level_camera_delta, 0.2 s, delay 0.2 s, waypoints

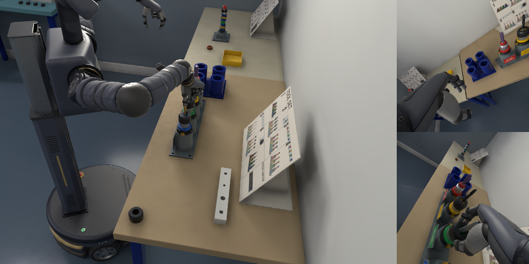R 6 758 1101, 0 100 0, 45 0 89, 43, tips 14 16 124, 24 74 125, 7 74 125, -10 43 56, -22 42 51. L -185 634 1551, 0 100 0, -100 0 -5, 46, tips 15 -16 124, 24 -77 125, 6 -78 125, -10 -40 66, -21 -39 59. Base. Camera 937, 4 65 76, 100 -6 0

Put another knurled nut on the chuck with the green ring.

R500500500500570500485t504525495i498488497m500488496r501499501l501499501 L500500500500500500501t500500500i500500500m500500500l501500500 B500500500
